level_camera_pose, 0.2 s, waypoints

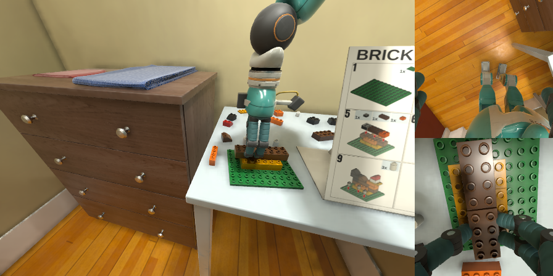R 110 206 284, 0 100 -5, -12 -5 -99, 25, tips 0 -21 144, 12 21 146, -12 22 146. L -265 -132 -16, 0 100 0, 70 0 72, 126, tips 0 75 145, 12 -74 147, -12 -74 147. Base. Head -46 32. Camera 257, 0 53 85, 100 0 0
R528552321500600495488495401025t500500500i500500500m500500500 L434467246500600500570500572126t500500500i500500500m500500500 B500500500 E500500

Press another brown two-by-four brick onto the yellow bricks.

R528555320500600497488497401011t500529486i500476490m500475490 E501500
